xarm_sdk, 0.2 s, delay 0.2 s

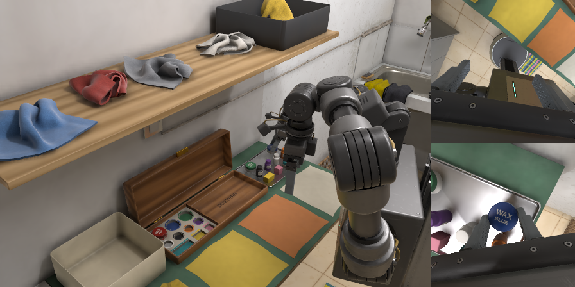R 466 -629 51, 33 8 -94, 23 -97 0, 48. L 275 156 455, 0 0 -100, 1 -100 0, 110. Base. Camera 188 1019 1060, 28 -81 -52, -94 -33 0
right.set_servo_cartesian([466.5, -628.6, 51.3, -179.9, -19.8, 13.1])
right.set_gripper_position(372)
left.set_servo_cartesian([274.9, 156.0, 455.4, 179.8, 0.1, 0.3])
left.set_gripper_position(850)
base.move(0.0, 0.0, 0.0)

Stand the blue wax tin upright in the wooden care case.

right.set_servo_cartesian([471.0, -613.5, 92.4, -179.9, -19.9, 13.0])
right.set_gripper_position(327)
left.set_servo_cartesian([274.7, 156.4, 455.5, 179.8, 0.1, 0.3])
